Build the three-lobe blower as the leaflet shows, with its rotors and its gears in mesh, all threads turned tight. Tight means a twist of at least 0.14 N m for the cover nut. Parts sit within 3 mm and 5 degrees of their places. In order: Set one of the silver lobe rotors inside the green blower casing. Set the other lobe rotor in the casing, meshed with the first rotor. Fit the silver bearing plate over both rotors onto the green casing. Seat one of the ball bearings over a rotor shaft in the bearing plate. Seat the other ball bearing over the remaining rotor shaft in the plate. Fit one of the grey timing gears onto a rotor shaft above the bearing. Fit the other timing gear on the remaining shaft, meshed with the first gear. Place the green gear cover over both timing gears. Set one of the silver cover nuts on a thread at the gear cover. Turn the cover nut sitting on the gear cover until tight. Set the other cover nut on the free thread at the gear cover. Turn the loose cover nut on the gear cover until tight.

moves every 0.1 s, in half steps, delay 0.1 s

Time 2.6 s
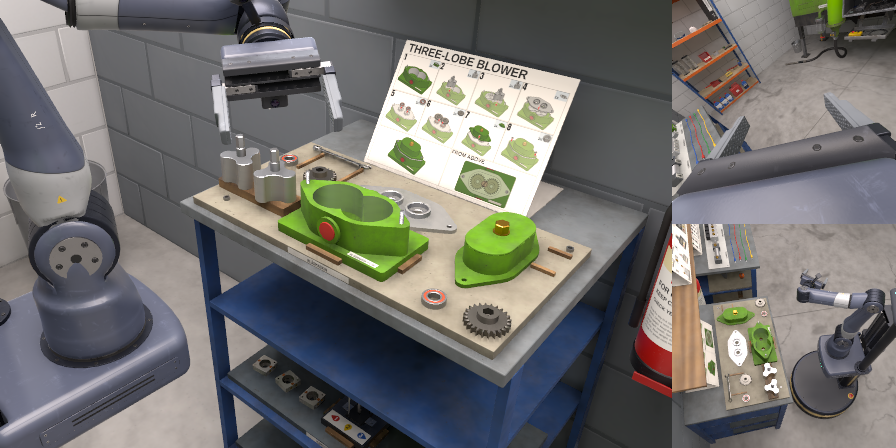C532 R484568408517533407401506484110e397529433

hold
B501496500
B504486500
B507473500
B511459500
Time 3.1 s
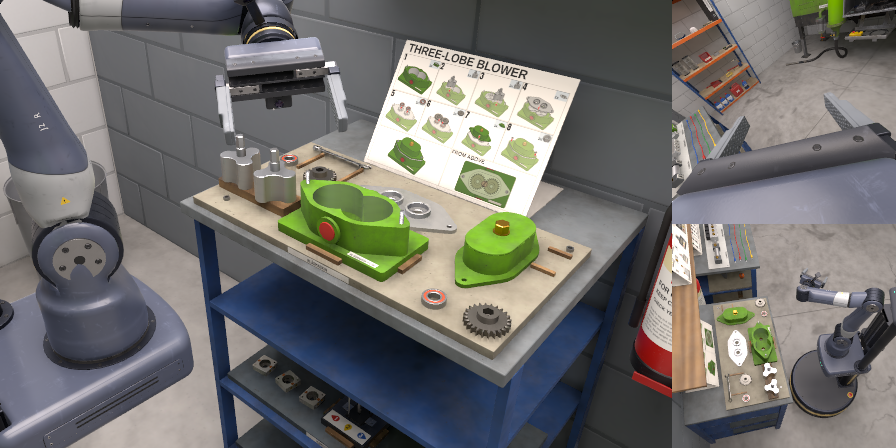C532 R489568406517533407402506484110e402529429

B513450500
B515444500
B516442500
B516443501
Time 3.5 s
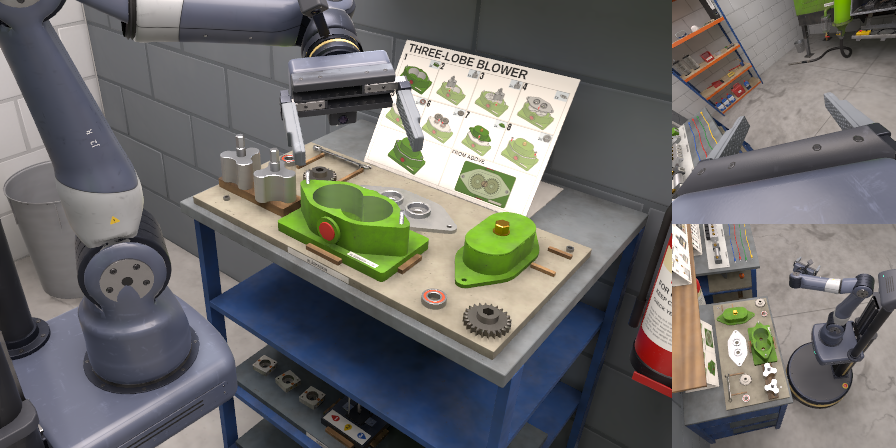C532 R510568393517533407401506484110e423529417

B514447501
B512453500
B509464500
B506478500
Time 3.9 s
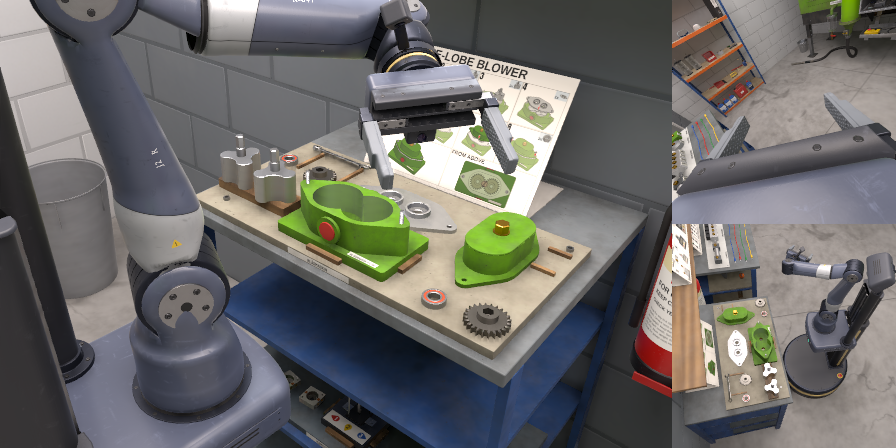C532 R529569382517533407401505484110e441529406

B503491500
hold
hold
hold
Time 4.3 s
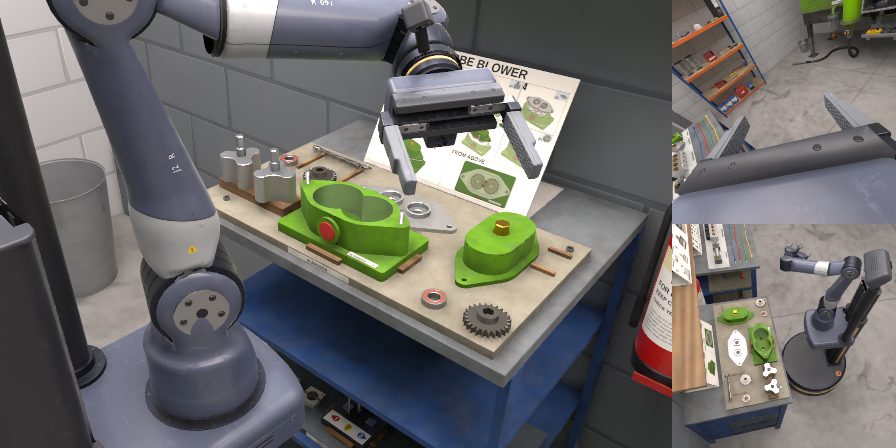C532 R530568381517533407401506484110e443529405

hold
R508502514502494501460
R516504535502486501460
R527506560502478501460
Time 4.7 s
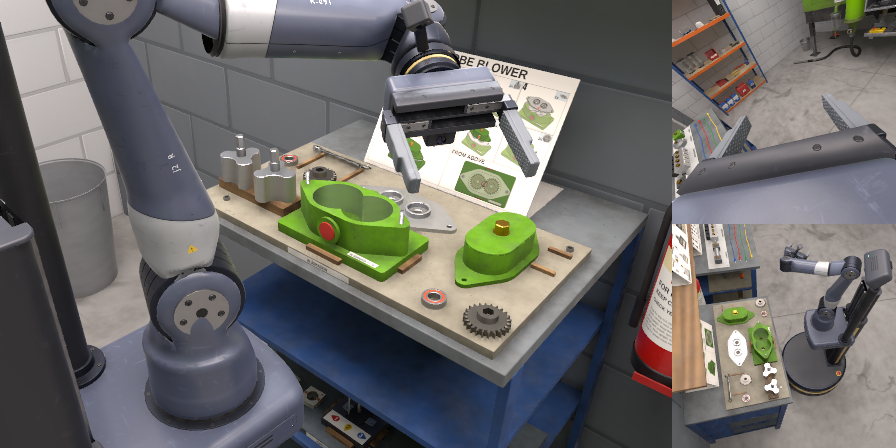C532 R532569385522534408402505479096e444529405

R535508582503472502464
R537510601505466503500
R539512619507462504500
R531512623505462503500
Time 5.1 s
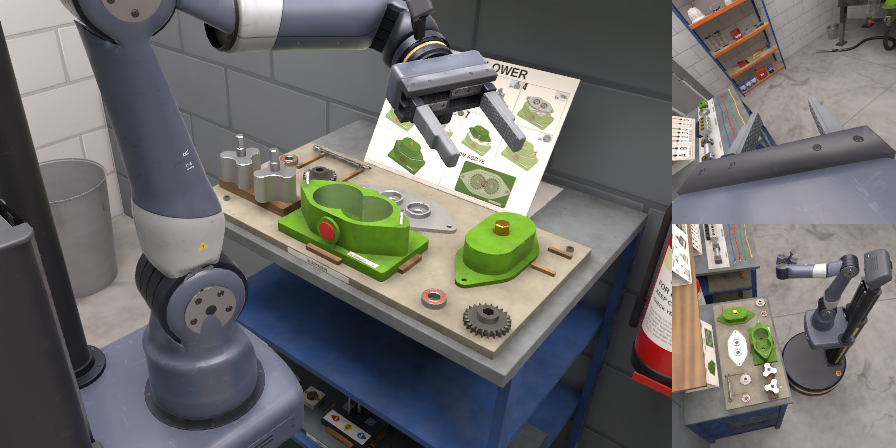C532 R540571406542537417410505457060e448528405

R527514628504462505500
R517514629504462505500
R510514632504464505500
R501514631504464505500
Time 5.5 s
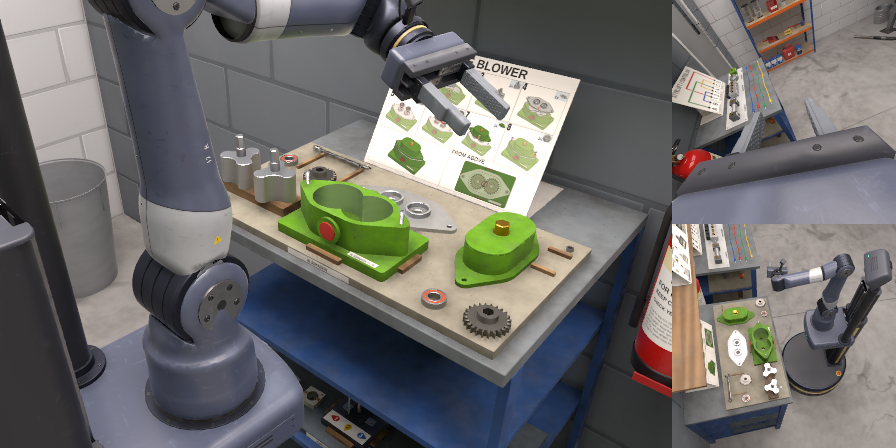C532 R543574434561541432425503434060e454528410

R492516630504464505500
R484514625504466505500
R476516626504468505500
R468518628504468505500
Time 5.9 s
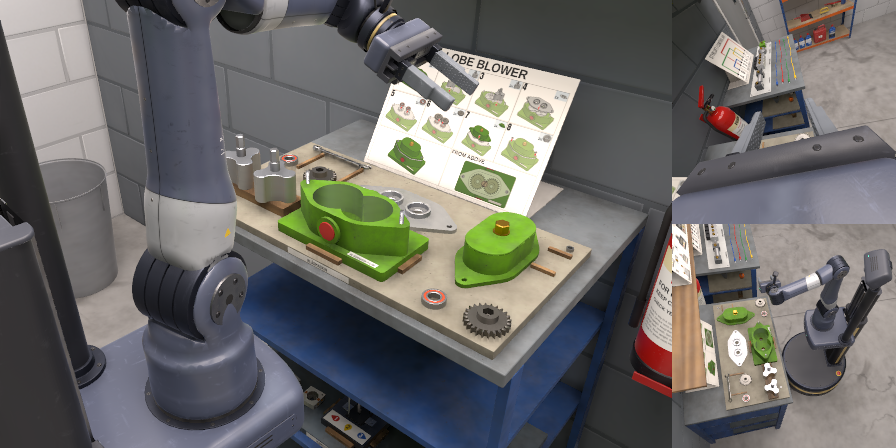C532 R540577462575545451444503417060e458529418

R461518624501468505500
R453518621501468505500
R447520617502470504500
R440522613502470504500
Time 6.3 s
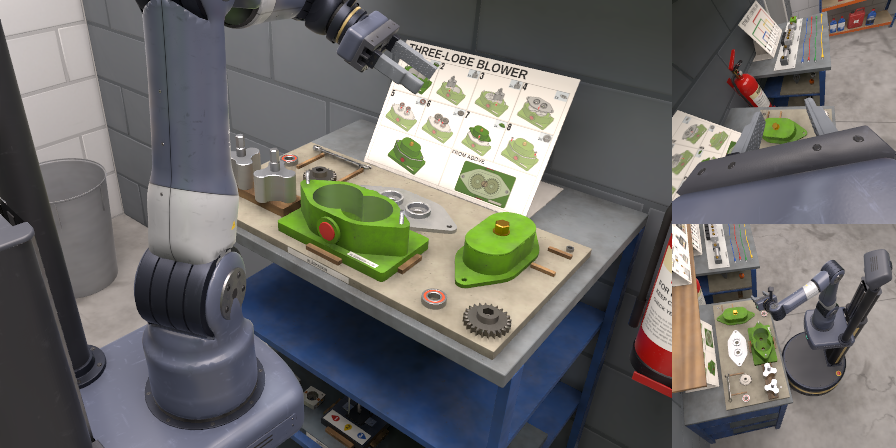C532 R531581485581548467461502408060e459530425

R432524611501470505500
R427524603501472505500
R421524602501472505500
R416524594501472505500
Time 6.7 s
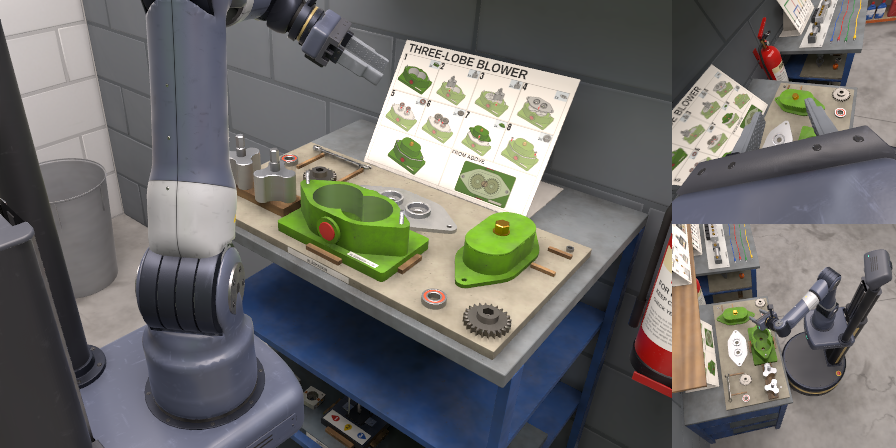C532 R514587512585551487484502401060e456533438

R411526591500472504500
R409528583500472504500
R402528579500472504500
R396528573500474504500
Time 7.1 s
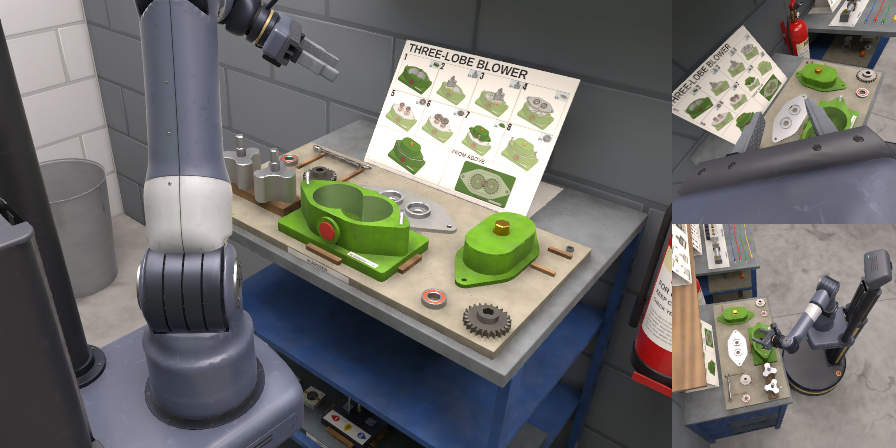C532 R493593531584554504504501400060e450536447

R394530569501474505500
R390532563501474505500
R387532556500474504500
R387534549498476503500
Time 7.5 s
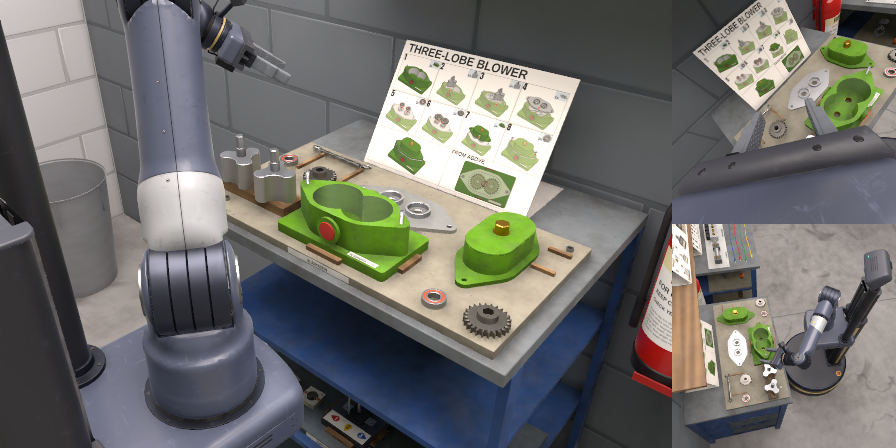C532 R469600545580556520523501403060e442541454

R388534543500476504500
R393532534500478504500
R406526525500482504500
R430520516499486502500
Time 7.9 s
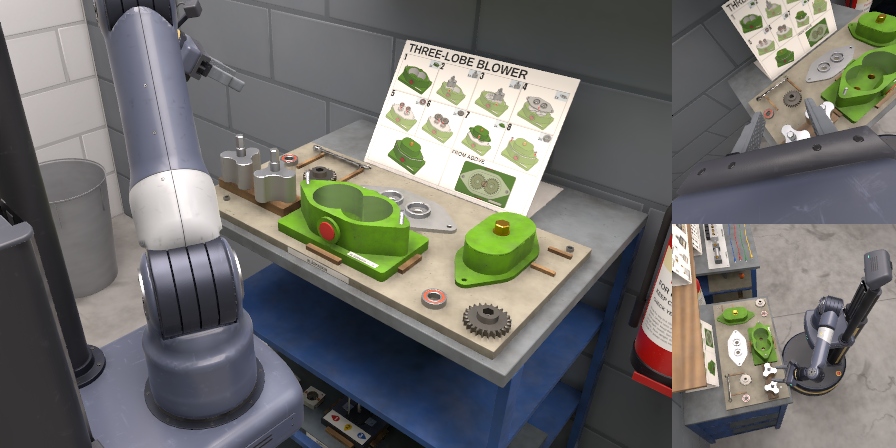C532 R448606553575558530537501407060e435545458

R454514507499490502500
R479506504
hold
hold
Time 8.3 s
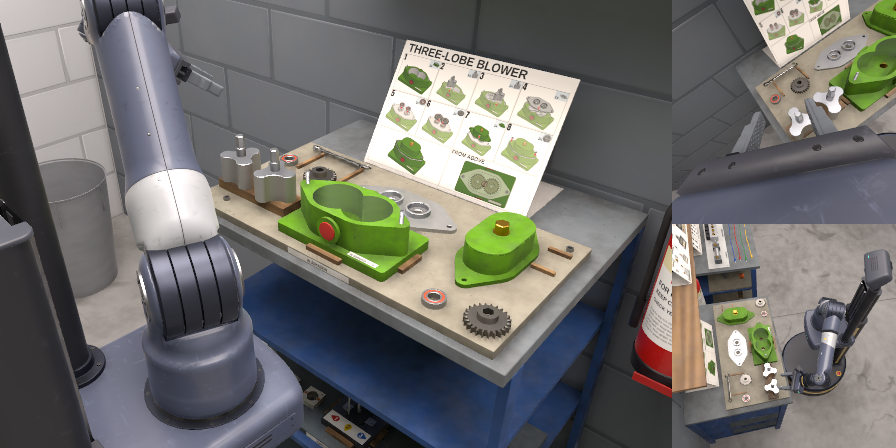C532 R439609555573559534542501409060e430547460

R502498497
hold
hold
hold
R502498497
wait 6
R508506498500500500480
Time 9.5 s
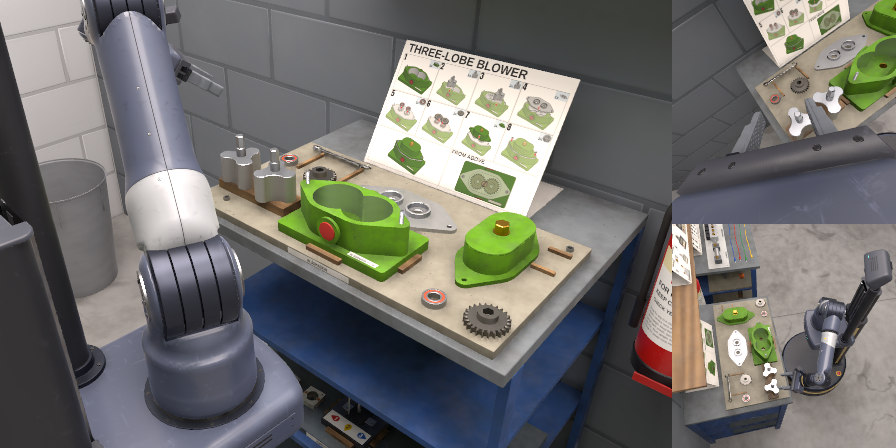C532 R440609554573559534542501409060e430547460

R516516500500504500500
R531530502500508500500
R541544506500510500500
R548560505500512500500
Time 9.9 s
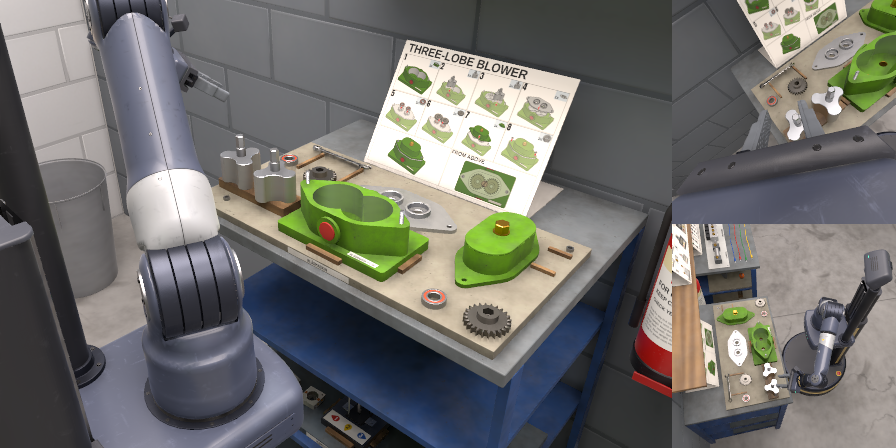C532 R445615555575559531538501407040e431549463

R545570506498512499500
R531570502500508500500
R518566501500504500500
R507546500
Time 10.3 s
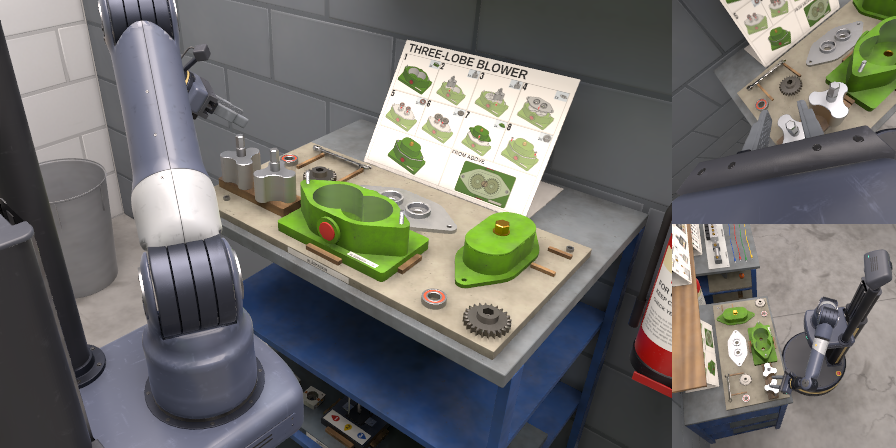C532 R452630556577559525532500405040e432555470

R502528497
R500512496
hold
hold
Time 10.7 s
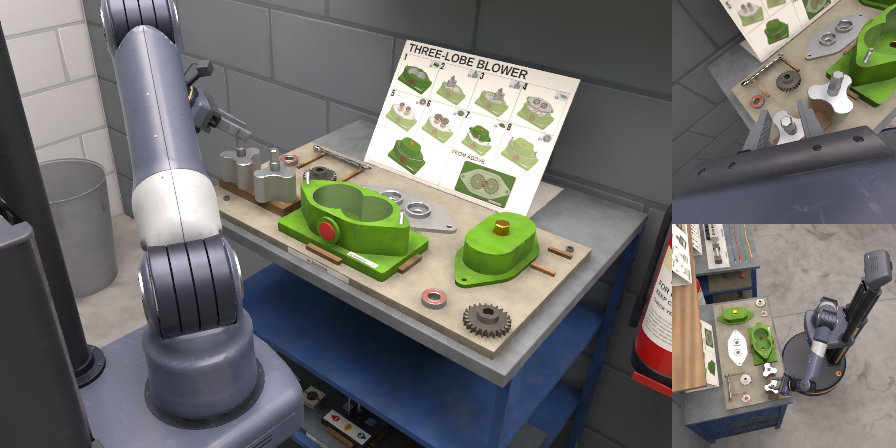C532 R453634556577559525532500405040e431556471

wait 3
R501500498
hold
hold
R501498498
hold
R501500498
R501510498
R501520498
R503530499501502498500
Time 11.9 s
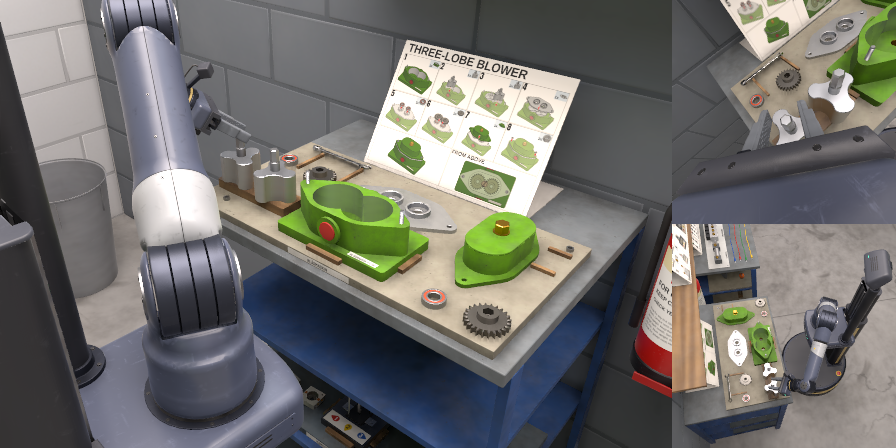C532 R453636556576559525532500405040e431557472

R503534499
R501530498
R499522497
R501510498
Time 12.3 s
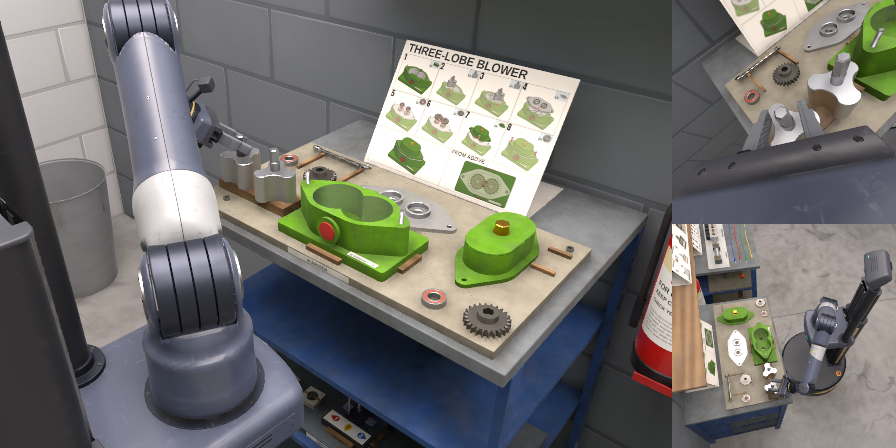C532 R453643556577558525531500405040e430560475

R501502498
hold
R499498497500500500460
hold
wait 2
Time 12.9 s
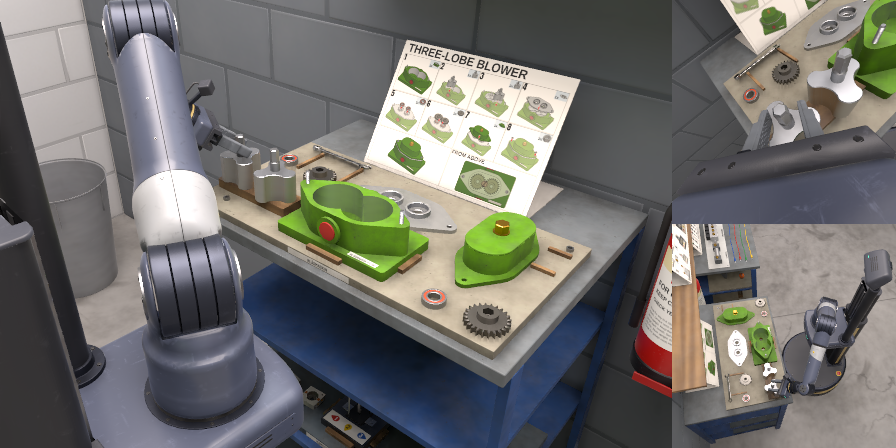C532 R453644556577558525531500405040e430560475

hold
hold
hold
hold
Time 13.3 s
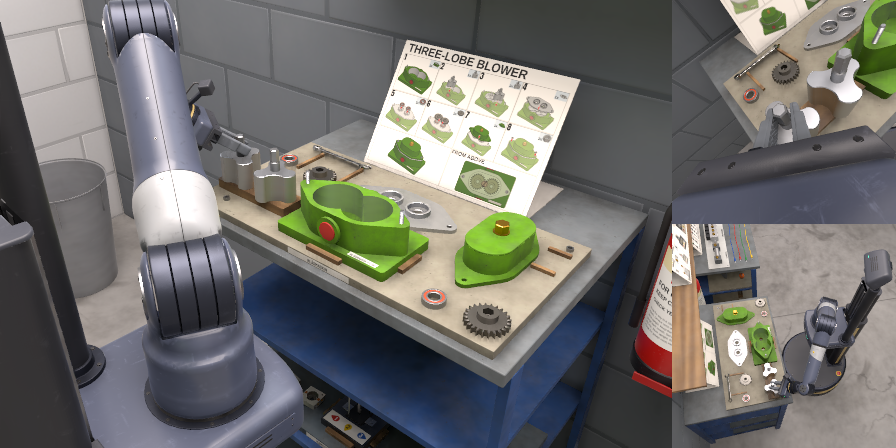C532 R453644556577558525531500405019e430560475

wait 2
R501490498
R501480498
R501464498
R501452498
R499428497
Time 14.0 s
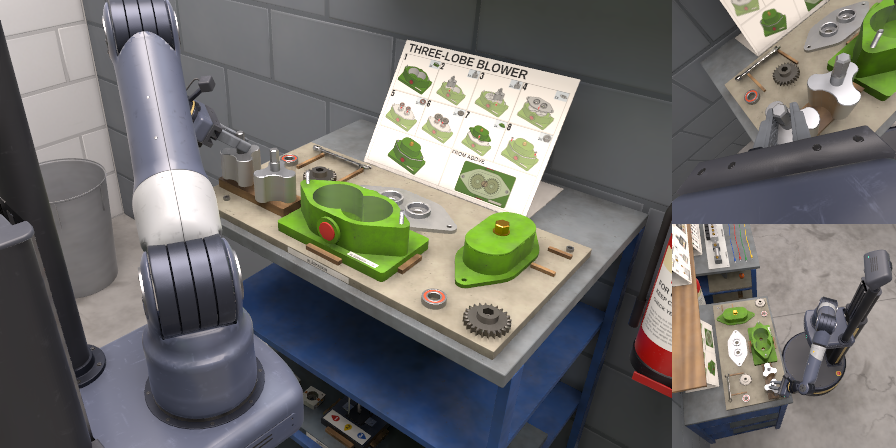C532 R453640556577559525531500405019e431558473

R500410496
R500394496
R505392491503498499500
R521400477503492499500
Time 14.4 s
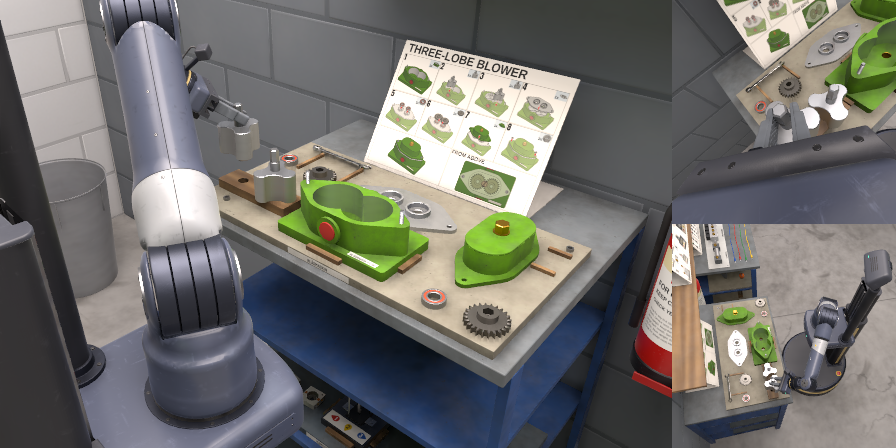C532 R453624556577559525531500405019e433553468

R540414464501486498500
R560446447500478500500
R571482435500474500500
R577506429499474497500
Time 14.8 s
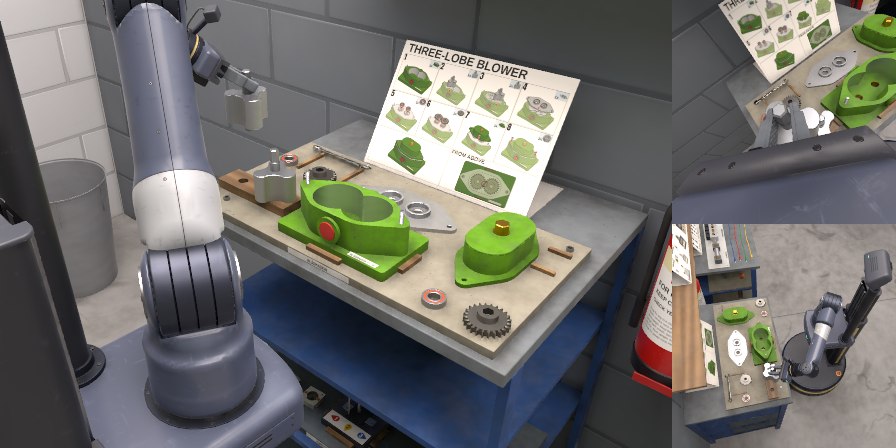C532 R461607550574559533541501409019e440541454

R575514433499476497500
R575516433500478500500
R577516429500478500500
R575516428498480499500
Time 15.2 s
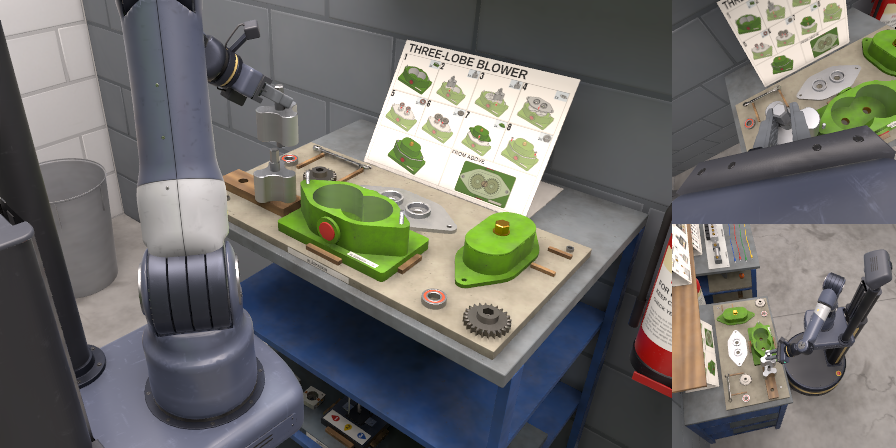C532 R480611534565558548559501419019e451531431

R574516430498480499500
R573518432500482500500
R568524436501484498500
R550536451499488497500
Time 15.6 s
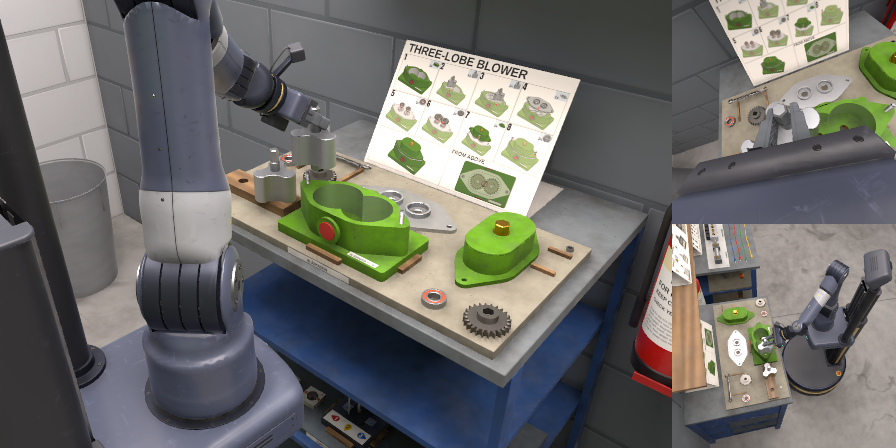C532 R496616519557559558571501429019e455528418

R533548468498492499500
R514544485
R504534493
R499514497
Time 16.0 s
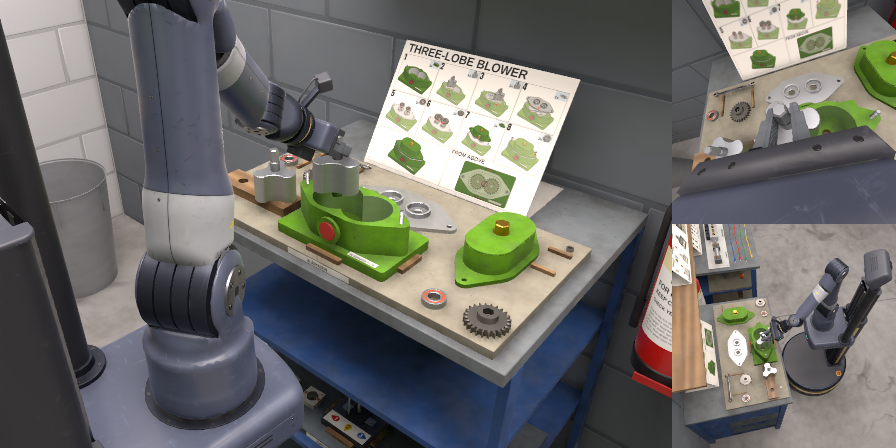C532 R502626513554559560574500433019e456529422

hold
hold
hold
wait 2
R501500498503500499500
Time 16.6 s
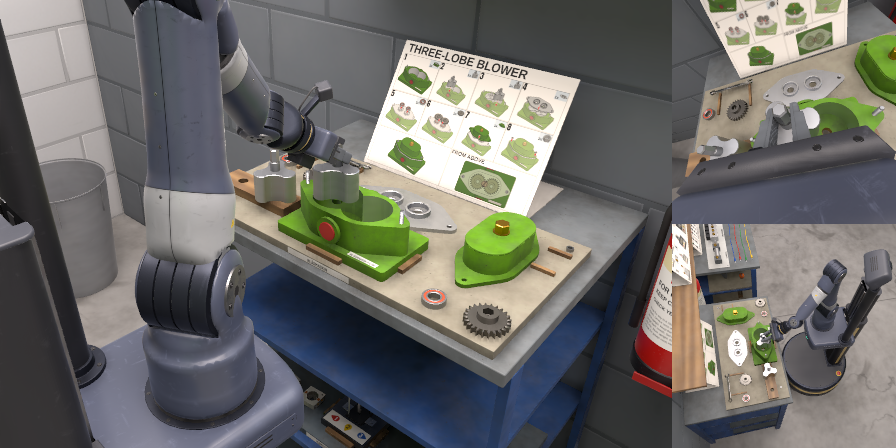C532 R502627513554559560574500433019e457529423

R503506499
R501514498502498501500
R499516497
R499516497
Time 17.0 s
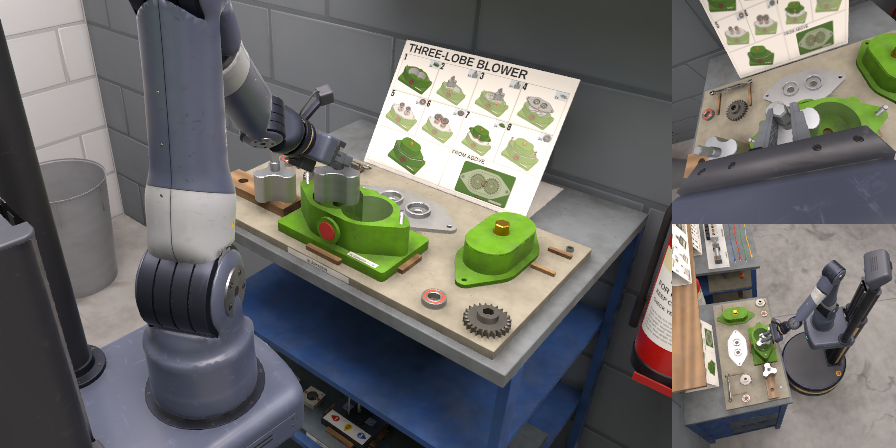C532 R502630514553559561575501434019e457530426

R499514497
R499506497
hold
hold
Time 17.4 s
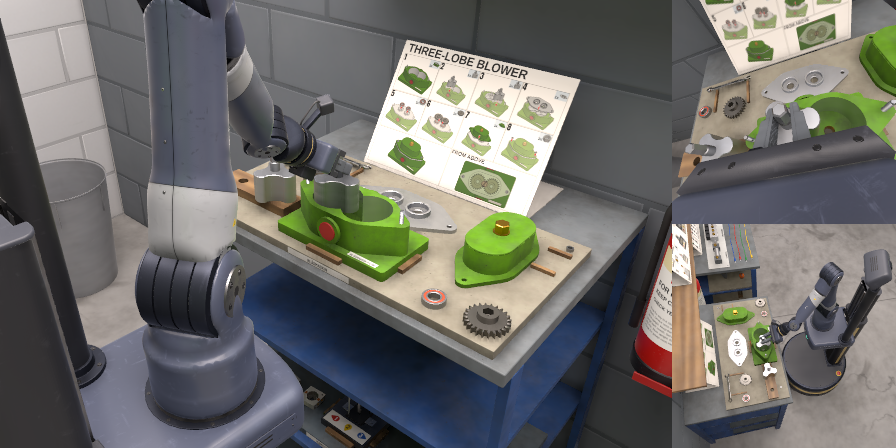C532 R502633514553559561575501434019e458530428

R499506497
R499516497
R499524497
R499524497
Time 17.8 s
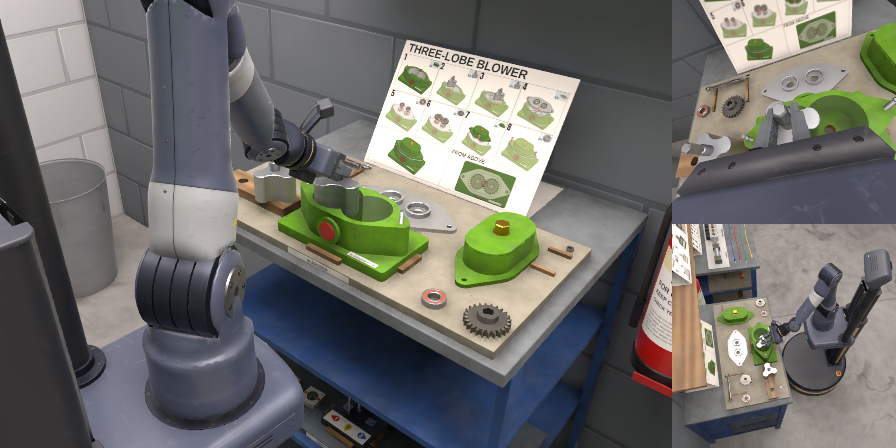C532 R502635514553559561575501434019e459531431

R499524497
R499522497
R499518497
R499516497
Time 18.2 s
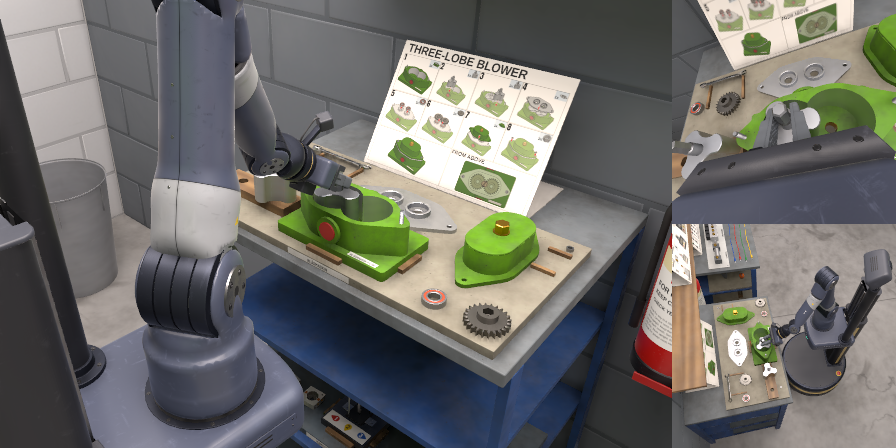C532 R502641514554558561575501433020e460533437

R499504497
hold
R499496497
hold
R501498498500500500515
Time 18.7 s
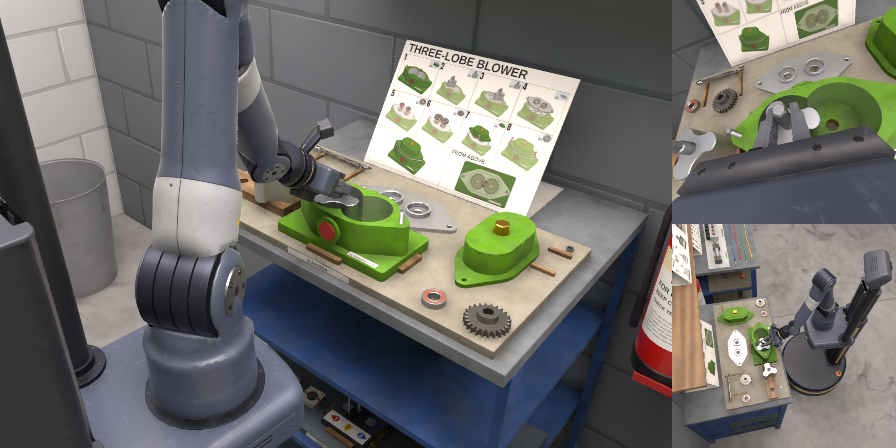C532 R502643514554559561575501434019e461534439

hold
R499500497
hold
hold
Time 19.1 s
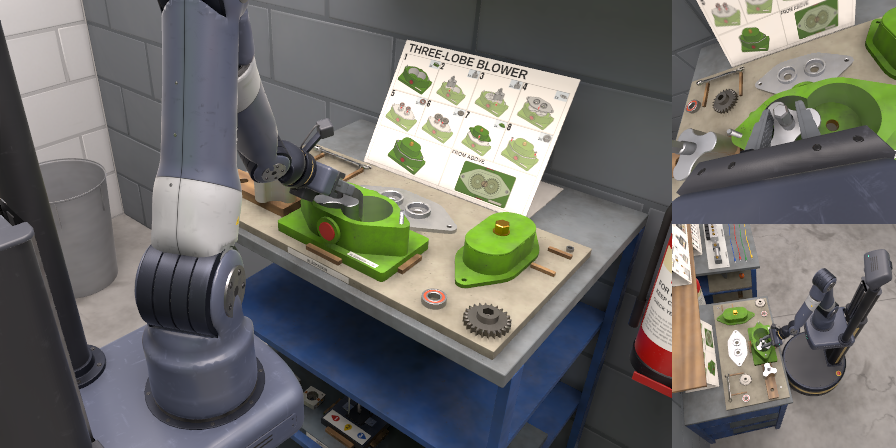C532 R502643514554559561575501434034e461534440

hold
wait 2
R501486498
R501472498
R498448499
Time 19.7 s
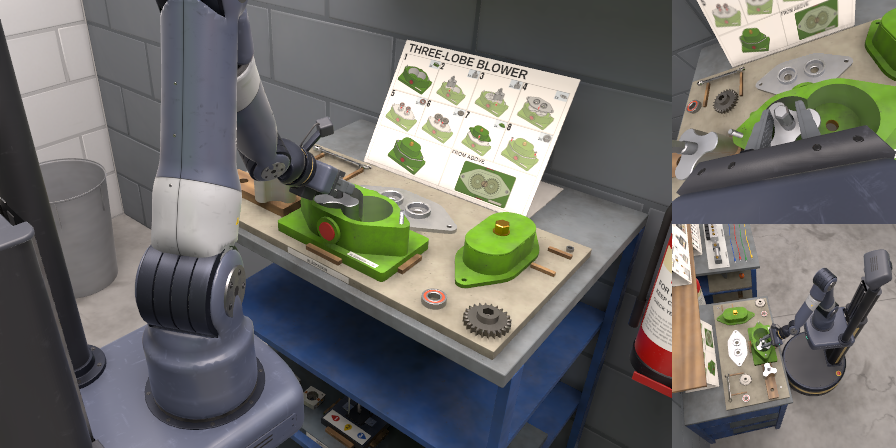C532 R502642514554559561575501434034e460533439

R490432506500500500506
R464440530500498500500
R439464552499494502500
R427480564498494503500
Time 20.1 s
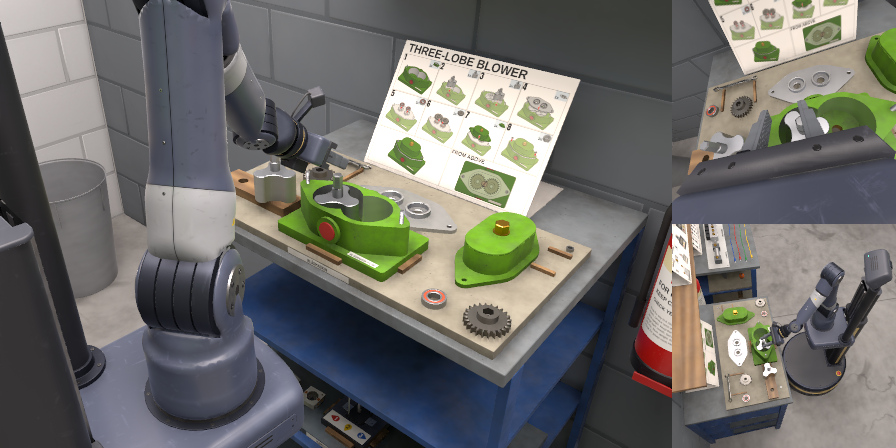C532 R497630518553559561575501434040e457530428

R423488566498494503500
R421490567497494501500
R425494563499496502500
R435508554499498502500
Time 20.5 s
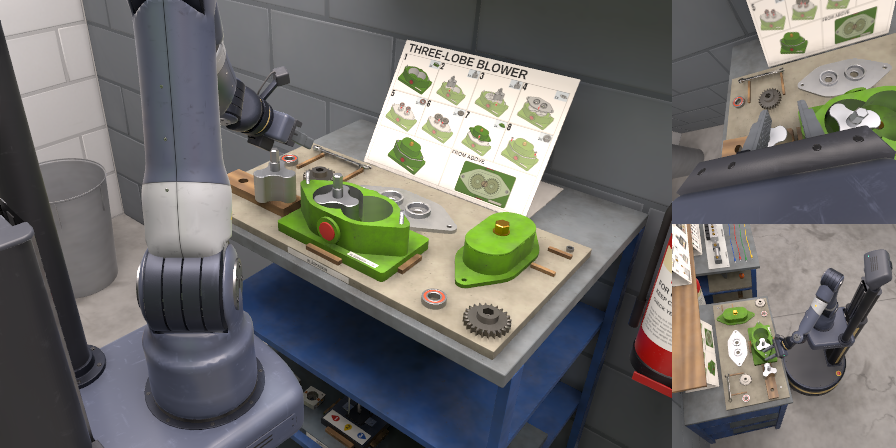C532 R478627535549561563578501438040e452532437

R451524543499498502500
R471528525
R490524508
R501514498
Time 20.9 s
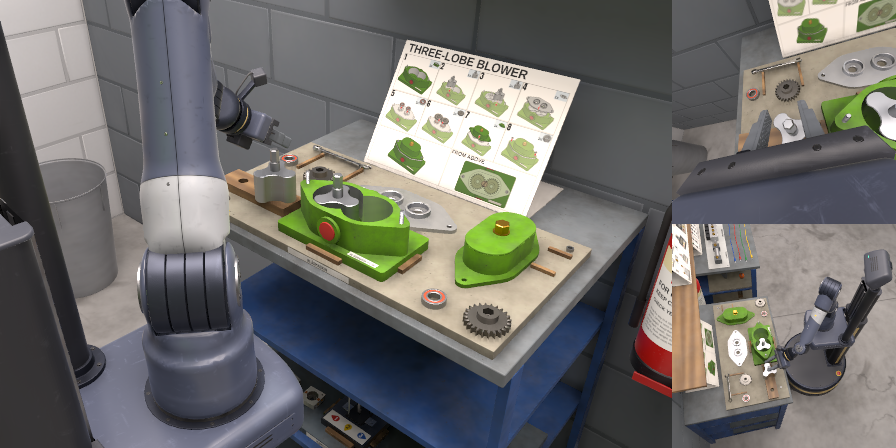C532 R470632541549561562579501438040e449535444

hold
hold
R501498498
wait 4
R501510498
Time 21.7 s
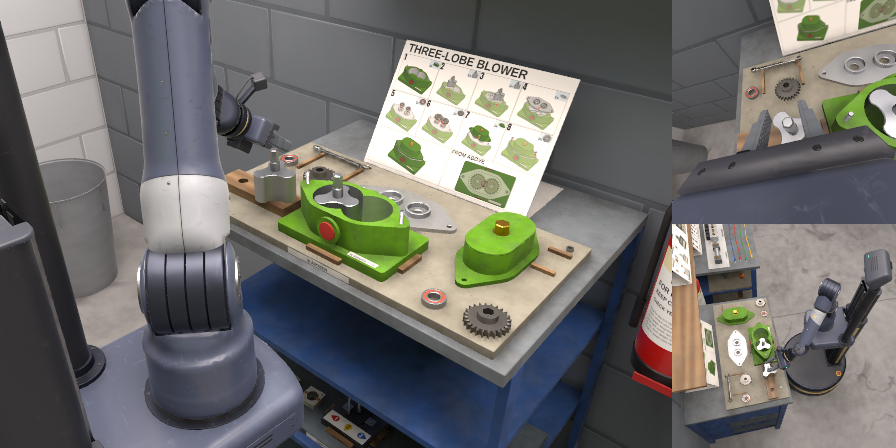C532 R470634541548561563579501438040e449536446

R501524498501498498500
R501534498501496498500
R501538498501496498500
R501532498
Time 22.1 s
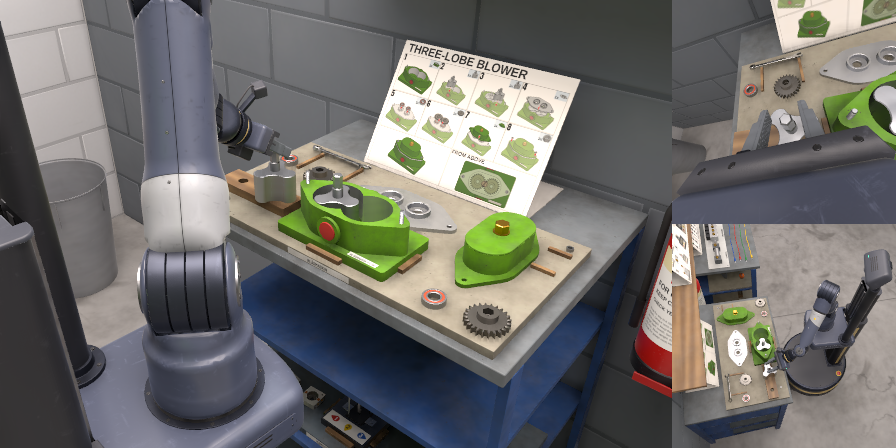C532 R471639541548561564580500440040e448538450

R501526498
R501512498
hold
hold
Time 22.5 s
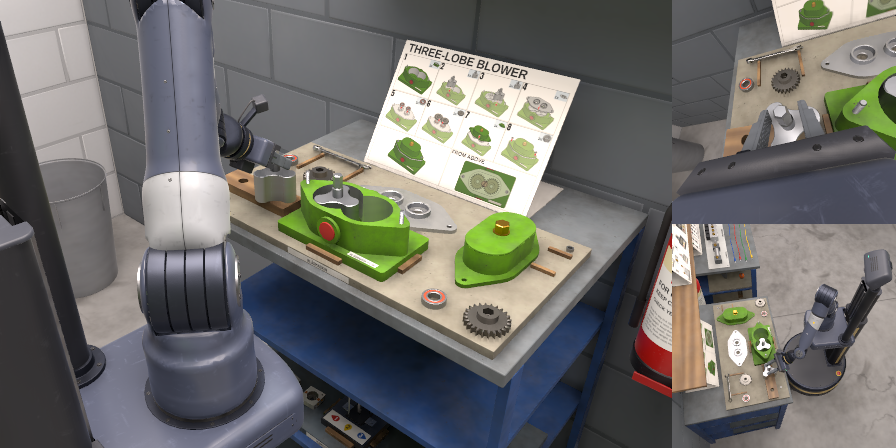C532 R471644541548560564580500440040e448540453

R499498497500500500460
hold
hold
hold
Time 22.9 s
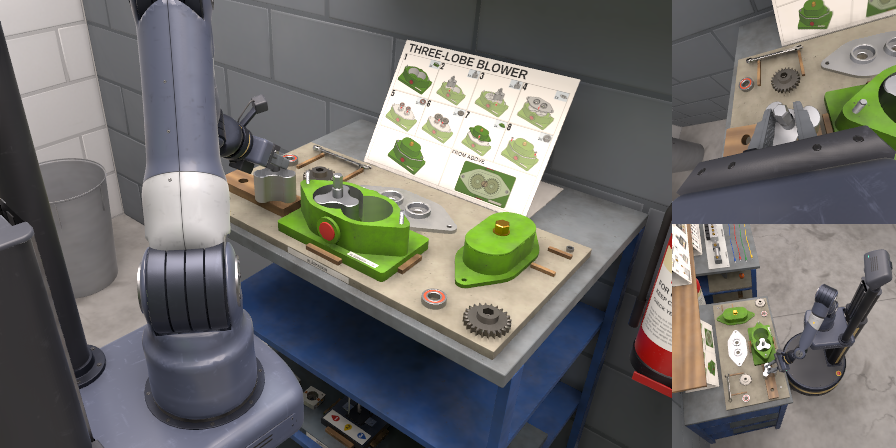C532 R470644541548560564580500440020e448540453

hold
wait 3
R501490498
R501480498
R501468498
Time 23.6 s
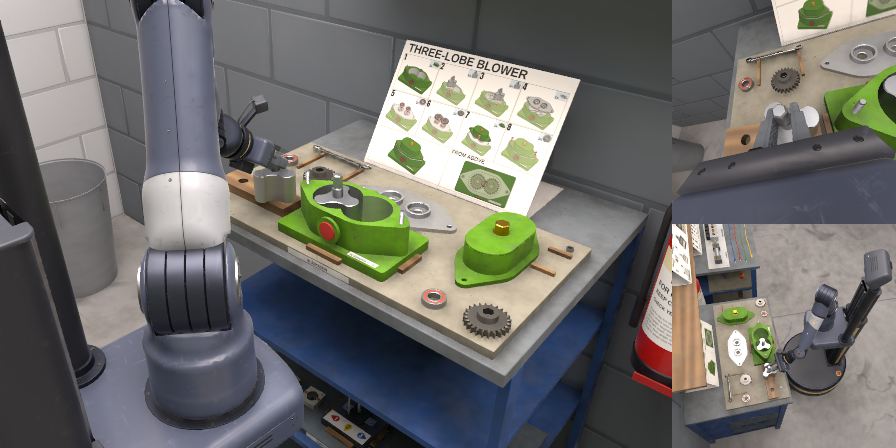C532 R470643541548561564580500440019e448539452

R502458497
R500436496
R500418496
R509404489503502499500
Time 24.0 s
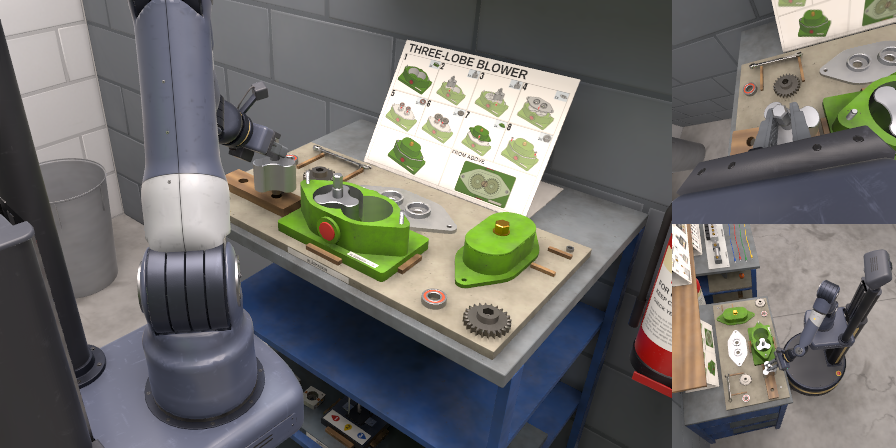C532 R471633541548561564580500440019e449535443

R522404478
R543420458501504498500
R563444442500506500500
R577464434500506500500
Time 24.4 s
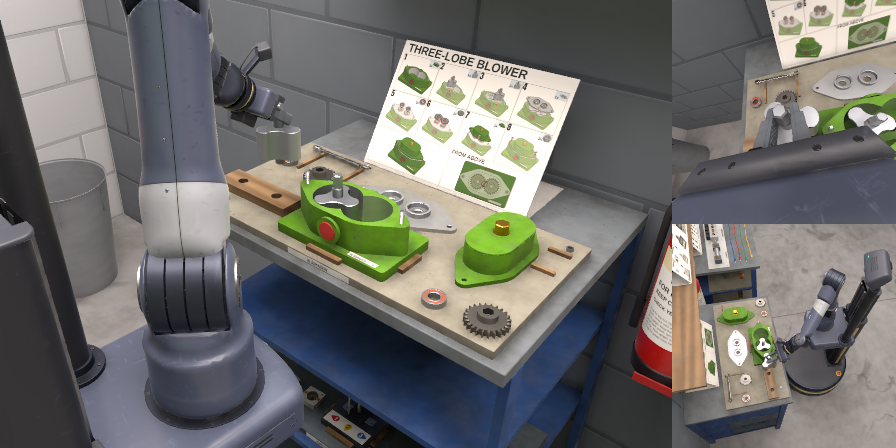C532 R477616535549561562579500438019e453530427

R578472432501508498500
R576476431500510500500
R577476429500510500500
R580478429500510500500
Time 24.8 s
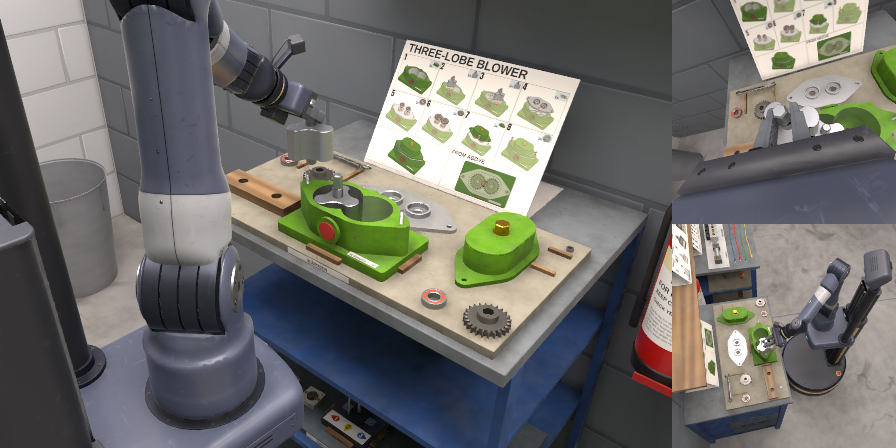C532 R494611521552561559575500434019e454528413

R576482431500512500500
R568498436500512500500
R561516445500510500500
R545536459500508500500
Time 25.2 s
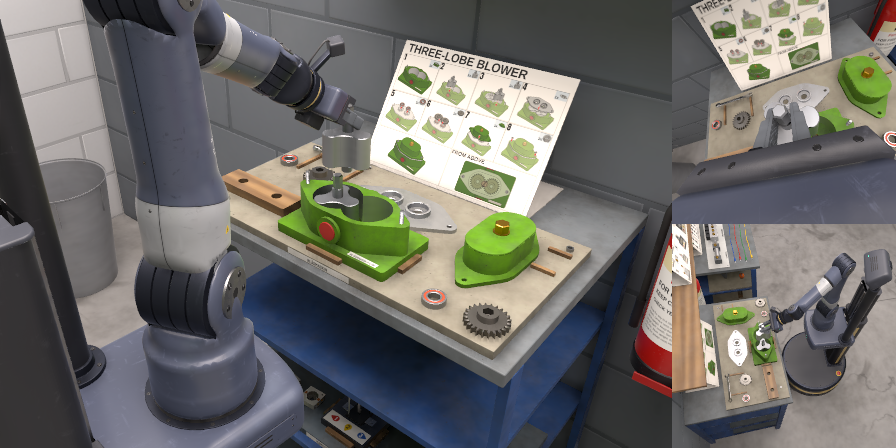C532 R510610507557561555570500428019e452528407

R530550473500506500500
R514554488500504500500
R507550492
R500540496
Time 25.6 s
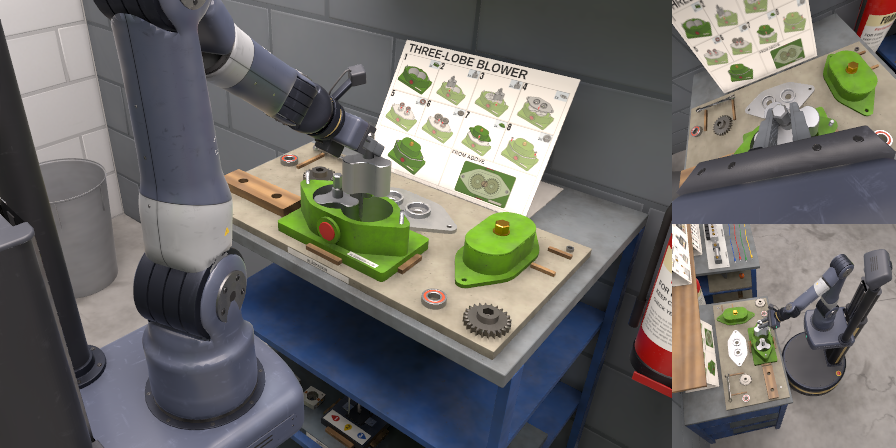C532 R516621502559561553567500425019e456528414

R498528496
R497514498
R499502497
hold
